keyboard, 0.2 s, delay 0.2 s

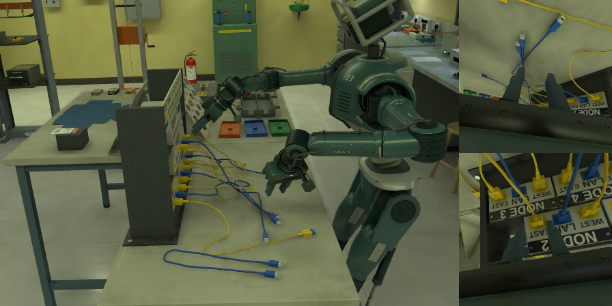R -139 539 1618, -71 70 0, -1 0 -100, 35. L 112 600 1225, -22 84 49, -92 -1 -40, 35. Base. Camera 1615, -1 37 93, 100 3 0

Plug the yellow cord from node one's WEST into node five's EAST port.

R> d33 f2 w34 q2 l1 L> d13 f15 w1 k1 e17
